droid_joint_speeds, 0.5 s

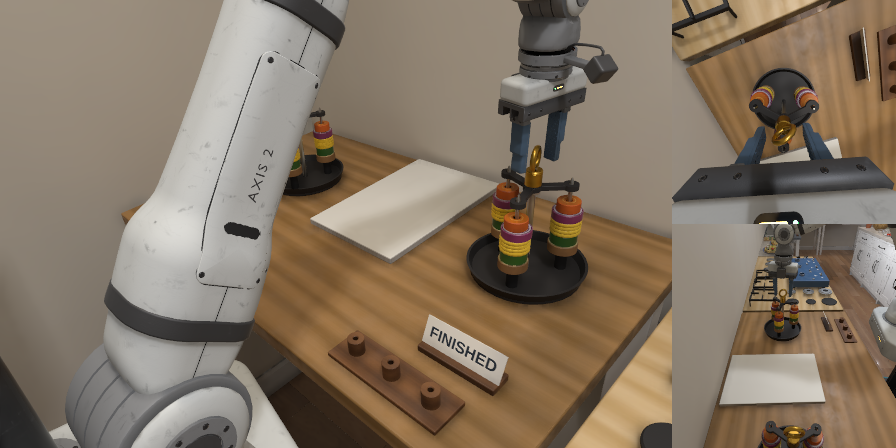R joints -12 30 84 1 67 -75, 633 123 1063, 0 1 -100, -100 6 0, 52. Torso joints 500. Base. Camera 72 -319 1393, 39 76 -52, 85 -52 -11

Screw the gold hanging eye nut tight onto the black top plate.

[0.00, 0.01, -0.02, -0.01, 0.03, -2.03, 0.53, 0.000, 0.000, 0.000, 0.000]
